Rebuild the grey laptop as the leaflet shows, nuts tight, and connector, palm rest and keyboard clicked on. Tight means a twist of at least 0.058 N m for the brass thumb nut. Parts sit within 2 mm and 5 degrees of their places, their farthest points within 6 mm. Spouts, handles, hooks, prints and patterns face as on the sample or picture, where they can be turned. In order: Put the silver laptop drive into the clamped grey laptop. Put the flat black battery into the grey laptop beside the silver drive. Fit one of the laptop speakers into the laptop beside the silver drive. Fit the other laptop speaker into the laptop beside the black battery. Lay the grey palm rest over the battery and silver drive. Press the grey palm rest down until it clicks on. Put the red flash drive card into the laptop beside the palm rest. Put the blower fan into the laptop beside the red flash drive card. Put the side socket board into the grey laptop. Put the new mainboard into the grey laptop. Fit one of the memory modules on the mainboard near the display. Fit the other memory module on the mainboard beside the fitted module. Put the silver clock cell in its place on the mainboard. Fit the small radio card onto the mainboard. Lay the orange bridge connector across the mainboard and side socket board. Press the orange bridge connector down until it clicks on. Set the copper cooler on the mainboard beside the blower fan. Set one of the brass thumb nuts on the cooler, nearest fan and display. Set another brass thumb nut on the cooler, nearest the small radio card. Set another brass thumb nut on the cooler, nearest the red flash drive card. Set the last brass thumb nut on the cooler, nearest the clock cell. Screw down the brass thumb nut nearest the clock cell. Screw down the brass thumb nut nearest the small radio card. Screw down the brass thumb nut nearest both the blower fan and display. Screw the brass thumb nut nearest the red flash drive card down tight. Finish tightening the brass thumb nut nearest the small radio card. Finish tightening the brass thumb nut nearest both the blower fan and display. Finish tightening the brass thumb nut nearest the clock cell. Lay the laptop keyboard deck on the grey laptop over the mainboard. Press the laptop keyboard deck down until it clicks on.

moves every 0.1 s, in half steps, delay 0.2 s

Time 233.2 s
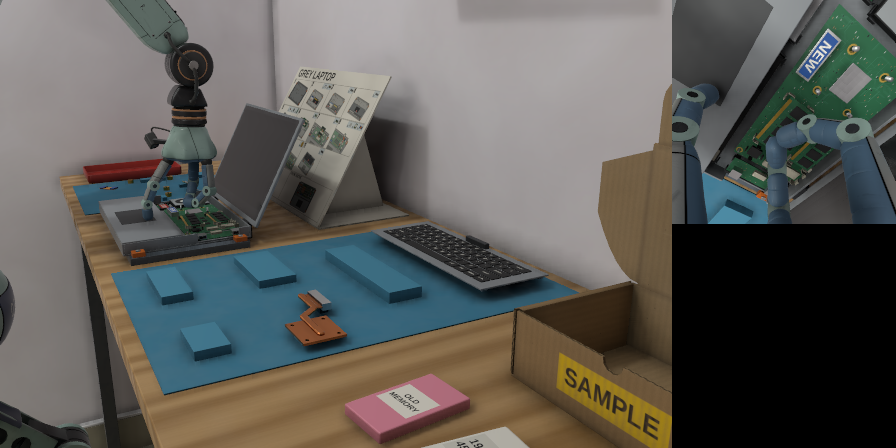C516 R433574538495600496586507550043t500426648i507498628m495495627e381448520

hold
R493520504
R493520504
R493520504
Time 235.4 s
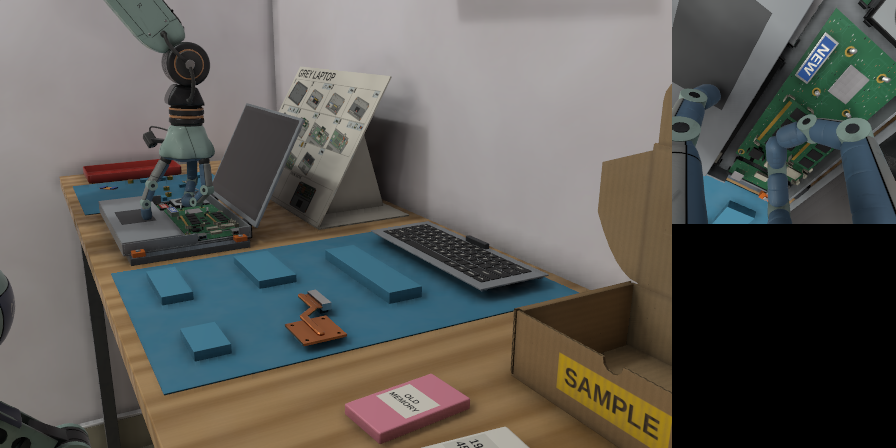C516 R433574538495600497587506549042t500427648i507498628m495495627e380447520

R499492499t500509502i505504499
R503486492i500501500m499502500
R505482485t500505501i497500500m503500499
R506484483i496500500m504500499
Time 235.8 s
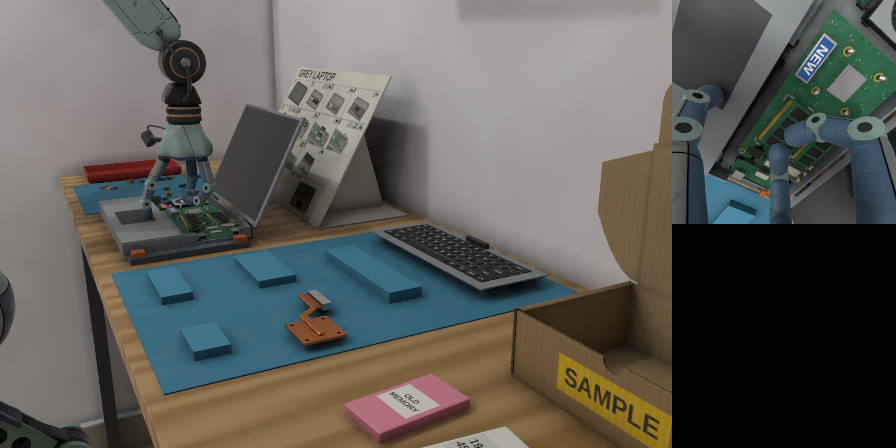C516 R433573538498600499588502548045t500434650i512503626m488502627e377446518

R505488487t500488496i507506506m493506506
R502494493t500494496i507505506m493506506
Rt500497497m494505505
R500500500t500503499i502502502
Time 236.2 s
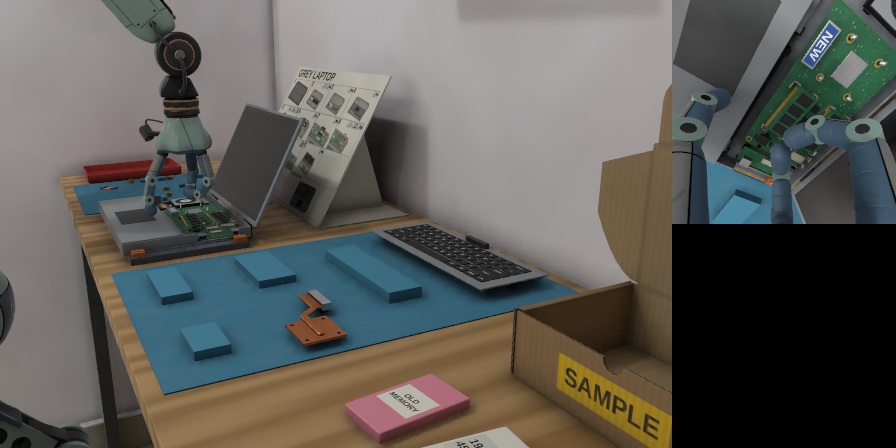C516 R434569535500600500588500548049t500430649i513506630m487505629e375445517

Ri500501501m500501501
Rt500502499
Rt500504500i499500500
Rt500501500
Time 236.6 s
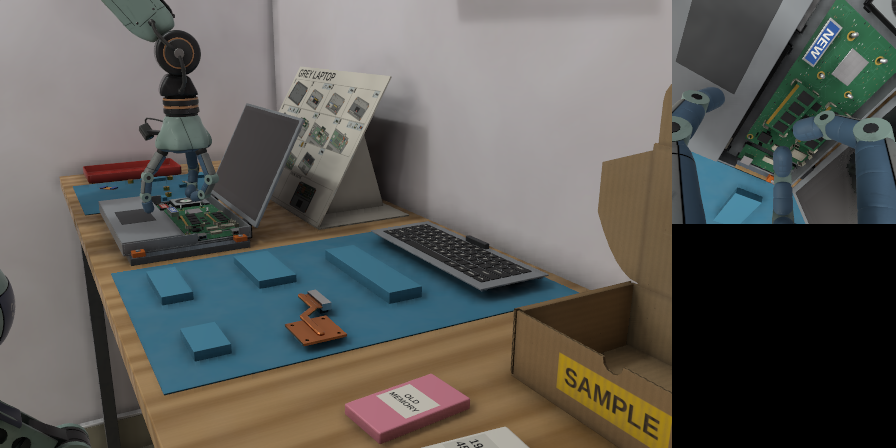C516 R434569535500600500588500548053t500433647i516509633m484508633e375445517

Rt500500501i507504507m493505507
Rt500492501i525515516m475515516
Rt500490501i543525515m458525515
Rt500490500i542525507m458525507
Rt500491499i532519498m468519498
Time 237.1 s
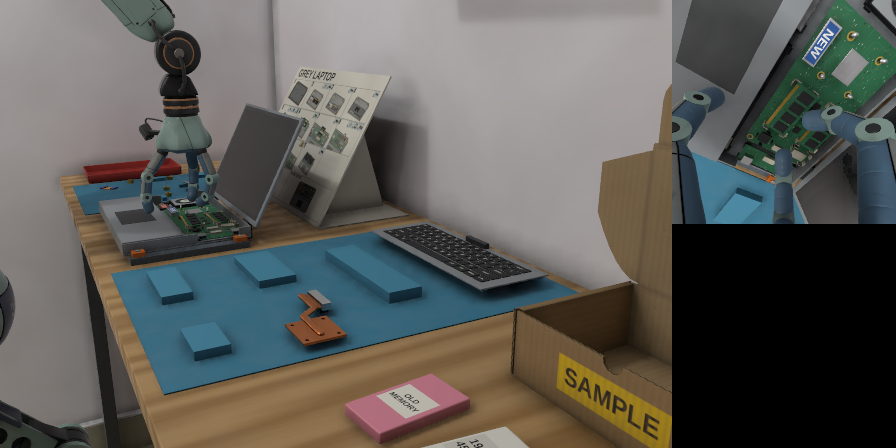C516 R434569535500600500588500548093t500427648i539522649m461522648e375445517

hold
Rt500496499
hold
Rt500501500i500500499m501500500
